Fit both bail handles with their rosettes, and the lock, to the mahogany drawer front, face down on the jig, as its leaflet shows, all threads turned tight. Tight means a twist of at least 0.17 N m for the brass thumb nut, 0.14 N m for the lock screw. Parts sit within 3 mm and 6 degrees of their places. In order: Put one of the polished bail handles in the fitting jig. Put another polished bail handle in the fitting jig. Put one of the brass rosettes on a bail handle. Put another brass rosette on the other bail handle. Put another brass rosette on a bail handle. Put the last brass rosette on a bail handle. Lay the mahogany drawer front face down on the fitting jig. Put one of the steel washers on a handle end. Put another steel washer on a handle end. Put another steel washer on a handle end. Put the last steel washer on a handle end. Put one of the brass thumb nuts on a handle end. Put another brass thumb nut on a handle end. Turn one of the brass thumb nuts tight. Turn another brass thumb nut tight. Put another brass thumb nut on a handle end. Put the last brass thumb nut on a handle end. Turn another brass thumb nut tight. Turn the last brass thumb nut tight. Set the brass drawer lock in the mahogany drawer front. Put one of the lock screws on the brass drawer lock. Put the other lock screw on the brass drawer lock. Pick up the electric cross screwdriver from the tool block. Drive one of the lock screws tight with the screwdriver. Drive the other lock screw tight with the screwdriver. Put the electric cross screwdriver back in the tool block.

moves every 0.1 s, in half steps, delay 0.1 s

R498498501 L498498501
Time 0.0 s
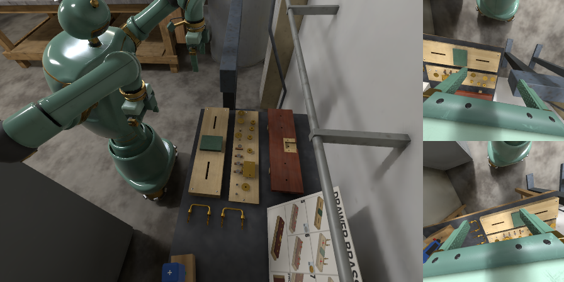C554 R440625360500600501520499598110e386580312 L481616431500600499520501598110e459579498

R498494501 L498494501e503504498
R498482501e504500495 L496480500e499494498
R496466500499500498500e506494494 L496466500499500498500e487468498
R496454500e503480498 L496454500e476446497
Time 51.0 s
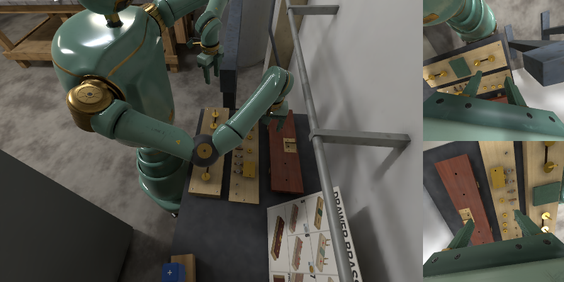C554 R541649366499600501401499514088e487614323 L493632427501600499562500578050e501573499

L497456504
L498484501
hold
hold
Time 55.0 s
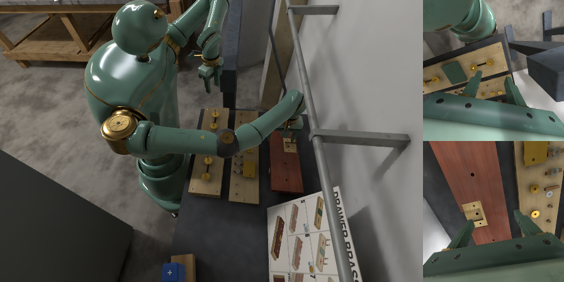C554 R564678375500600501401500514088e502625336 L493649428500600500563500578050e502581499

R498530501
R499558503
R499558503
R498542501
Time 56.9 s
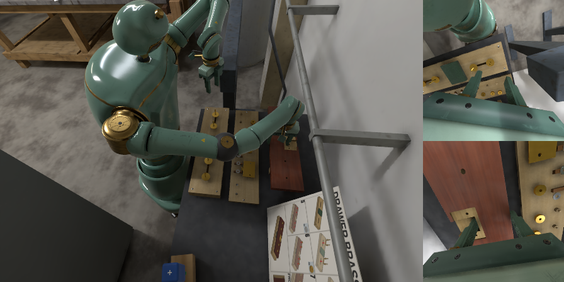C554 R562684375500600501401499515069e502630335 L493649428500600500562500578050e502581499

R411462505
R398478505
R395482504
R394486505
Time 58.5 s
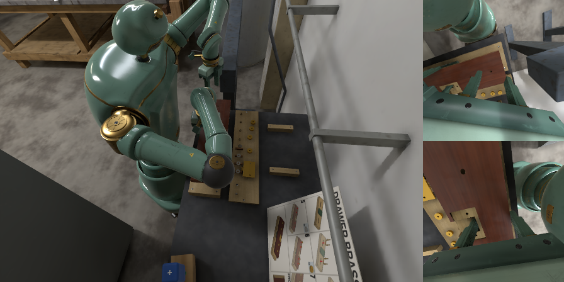C554 R485674381500600500401500515069e496618309 L493649428500600500562500578050e502581499

Re501496502
hold
hold
hold
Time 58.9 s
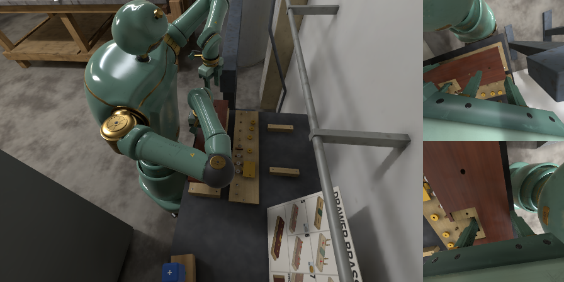C554 R483675381499600501401499514069e496618310 L493649428500600500562500578050e502581499

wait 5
R498496501
R497498499
R497500499
R498502501
R498504501
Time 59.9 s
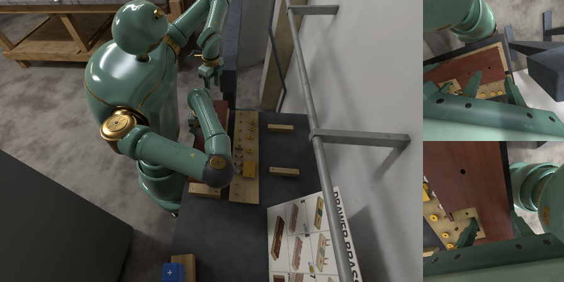C554 R483675381499600501401499514069e496619310 L493649428500600500563500578050e502581499

R498502501
hold
R500496500
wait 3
R497512499
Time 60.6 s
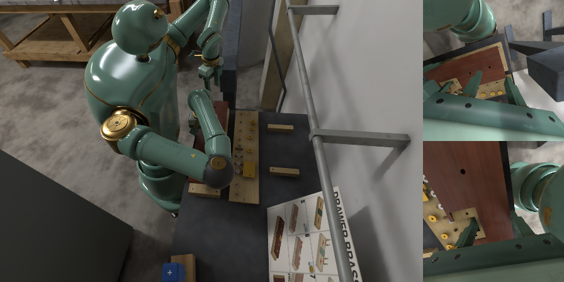C554 R483676381499600501401499514069e496620310 L493649428500600500562500578050e502581499

R497530499
R500532500
R500528500500500500515
R498516501
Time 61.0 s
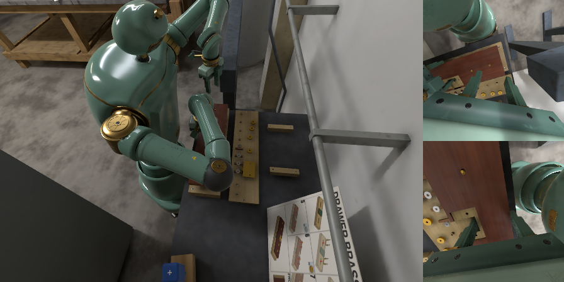C554 R483682381499600501401499514069e495625309 L493649428500600500563500578050e502581499

hold
hold
hold
hold
R497496499e500486500 L498494501
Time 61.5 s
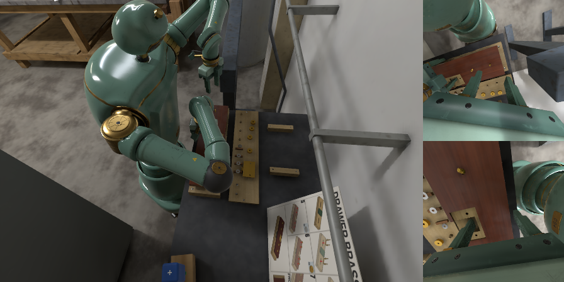C554 R483684381499600501401499514084e495626309 L493649428500600500562500578050e502581499

R497484499e498452501 L497482499e491478500
R498466501e495420503 L496466500e482458500
R498454501501500497500e489406505 L496454500e479450502
R498446501e487402504 L498446501e477446502
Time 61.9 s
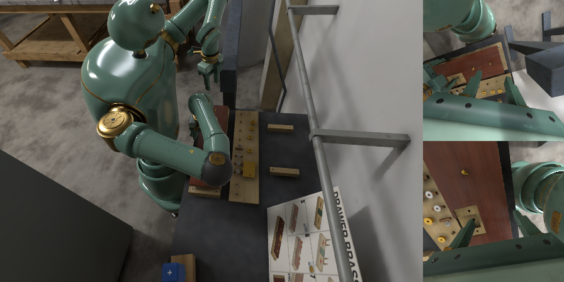C554 R483679381500600501401500514084e495617310 L492643428500600500563500578050e500576499

R499452498e484418503 L500452500e480452501
R499460498e486436503 L500460500e485458501
R500464500e486448503 L500466500e489464501
R500462500e487444504 L498464501e488460499
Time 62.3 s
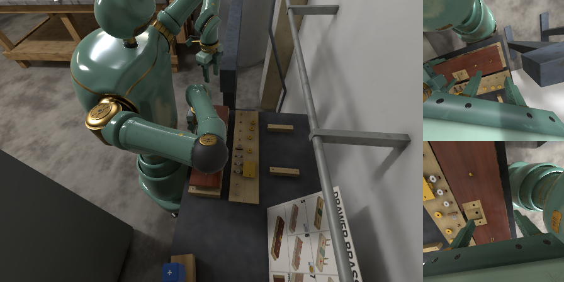C554 R483669381501600501401501514084e492598311 L492633428500600500563500578050e496565499

R498462501e487442504 L498462501e488458499
R500460500e485440505 L500460500e488458499
R500462500498500501500e486440507 L502462499e490458498
R499472498499500503500e488448508 L500472500e494464496
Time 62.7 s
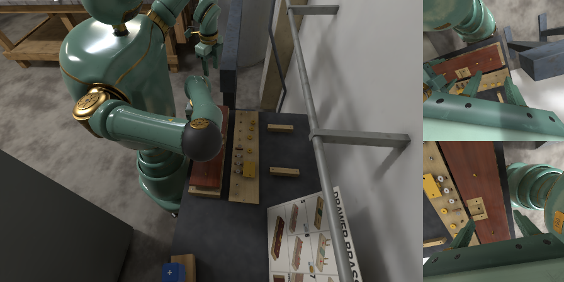C554 R483661381501600501401500514084e488586312 L492625428500600500563500578050e493557499

Re494466505 L500488500e496480497
R500498500
hold
L500496500
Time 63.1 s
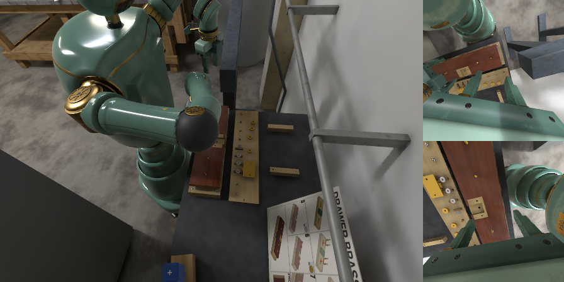C554 R483659381499600501401499514084e487578313 L493623428500600500563500578050e492552498

hold
R499498498500502500460
R514508484500518500460
R533522468500542500460
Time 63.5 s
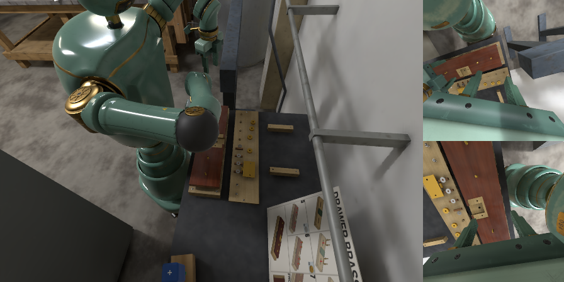C554 R483659381499600501401499516058e487578313 L493622428500600500563500578050e492552499

R546534453500562500484
R554540442499574498500
R560542440499578498500
R561542439500580500500
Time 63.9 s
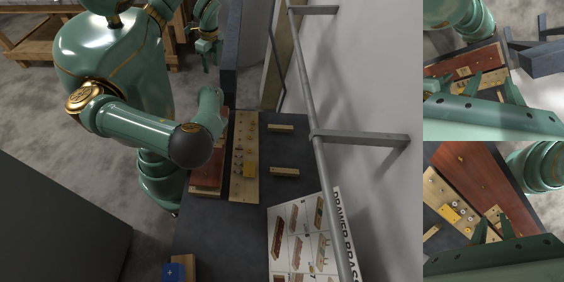C554 R494666370500600501421499561028e484581305 L493622428500600500563500578050e492552499

R561542439500580500500
R560542440499580498500
R558542441499578498500
R557538443499574498500
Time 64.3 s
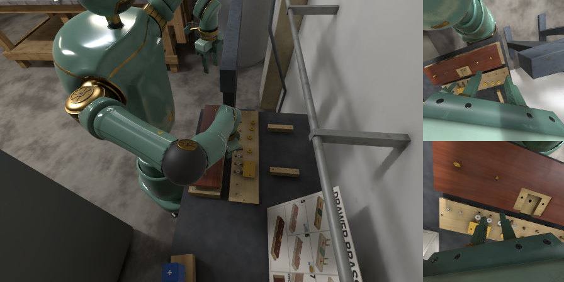C554 R506675358500600501463499593028e480586299 L493622428500600500563500578050e492552499

R548532452499562498500
R536524465499546498500
R520514481500526500500
R506502495500510500500
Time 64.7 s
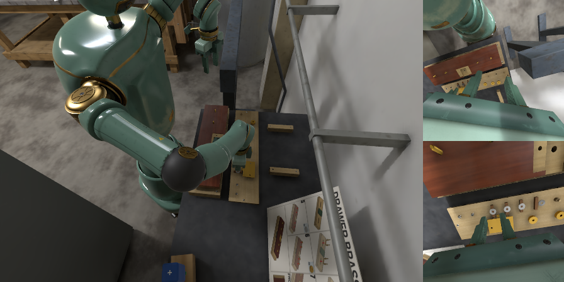C554 R517683346501600501512499599028e479591297 L493622428500600500563500578050e492552499

R500498500
hold
hold
R500528500
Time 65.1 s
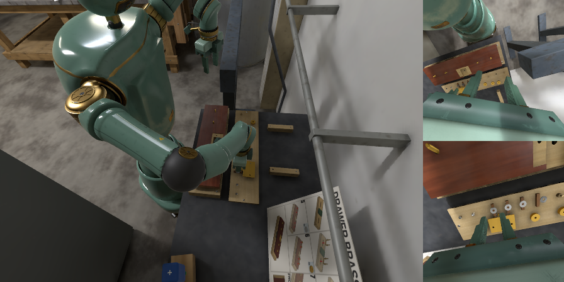C554 R518683346501600501514499599028e479591297 L493622428500600500563500578050e492552499

R500556500
R498556501
R498542501
R498522501
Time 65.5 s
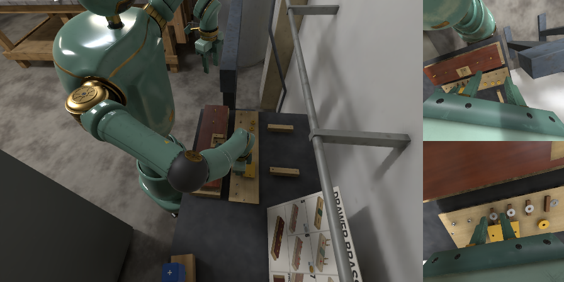C554 R518693346500600501514499599028e480597299 L493623428500600500563500578050e492552499

hold
hold
R500498500499500498485
hold
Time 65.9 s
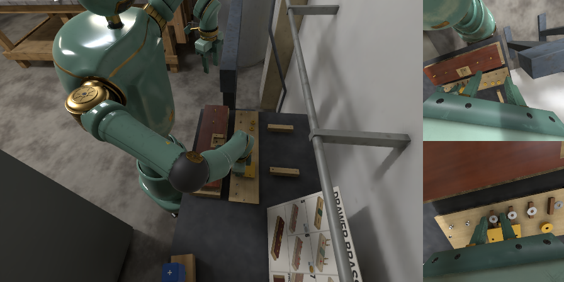C554 R518695346501600500514499599028e480599300 L493622428500600500563500578050e492552499

hold
hold
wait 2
R498472501500500500490
R495442498
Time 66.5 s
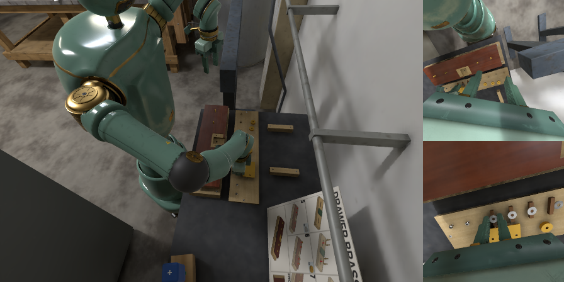C554 R518694346501600500514500599017e480599300 L493623428500600500563500578050e492552499

R479422494e486442476
R459418489e475436468
R433434481
R412458474
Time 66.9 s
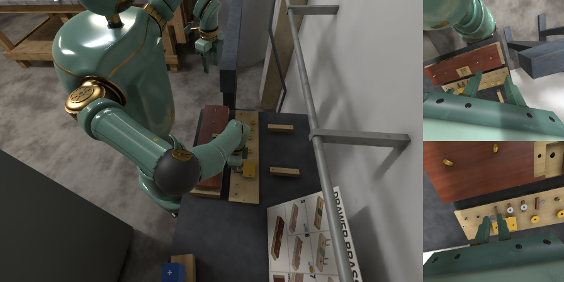C554 R513680345502600500514499599017e476588294 L493622428500600500563500578050e492552499

R403478469e441496442
R406490472e436516442
R421500479
R441504484
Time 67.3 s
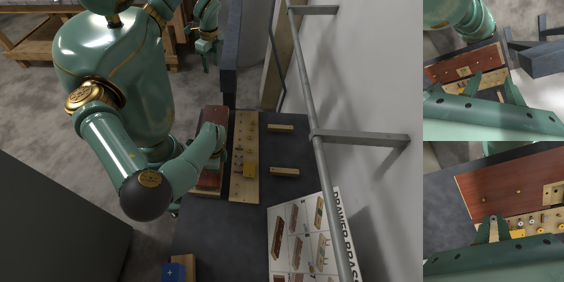C554 R492674339502600500514499599017e464585282 L493622428500600500563500578050e492552499

R467504492e480510485
Re489512492
hold
hold
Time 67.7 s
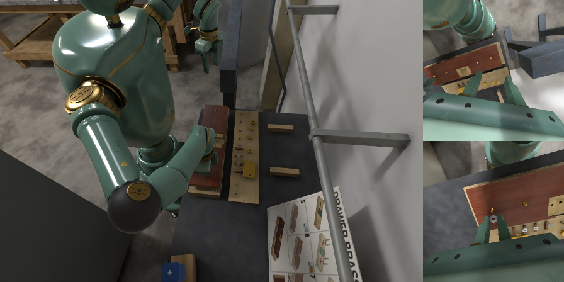C554 R486675337501600500514500599017e458588278 L493622428500600500563500578050e492552499

hold
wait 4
R489508501
R483518502
R487516502
